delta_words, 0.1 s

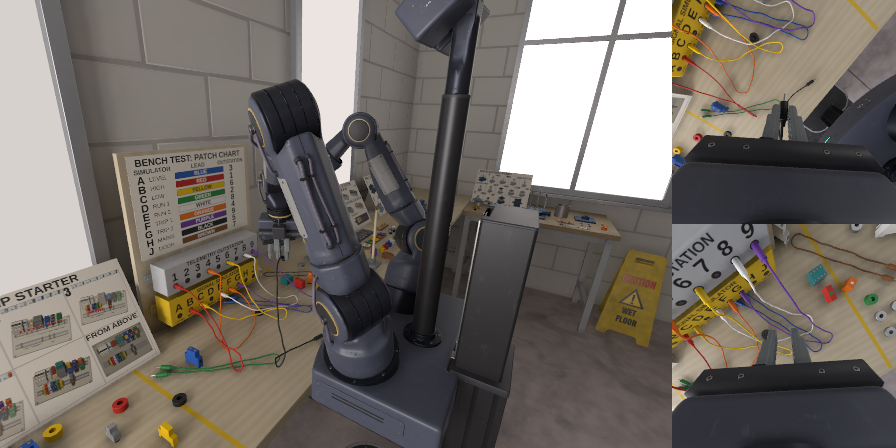R -193 465 1039, -18 93 33, 87 0 49, 20. L -133 376 836, 0 98 19, 100 0 1, 11. Base. Camera 679, 1 32 95, 100 -4 0

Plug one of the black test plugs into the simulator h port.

R right 17 down 9 near 25 tipnear 1 cw 9 L left 28 near 22 tipaway 3 ccw 9 close 11 B500500500
